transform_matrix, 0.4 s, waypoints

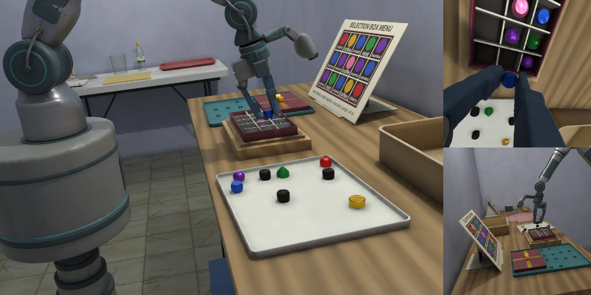R 522 -244 107, 21 -8 -97, 91 -35 23, 24. Base. Camera -7 -1086 376, 39 86 -33, 89 -44 -11
matrix: 0.357 0.910 0.212 0.522 0.934 -0.347 -0.084 -0.244 -0.003 0.228 -0.974 0.107; gripper: 0.024
base: 0.000 0.000 0.000

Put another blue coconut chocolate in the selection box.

matrix: 0.344 0.913 0.217 0.532 0.939 -0.336 -0.075 -0.228 0.005 0.230 -0.973 0.087; gripper: 0.020
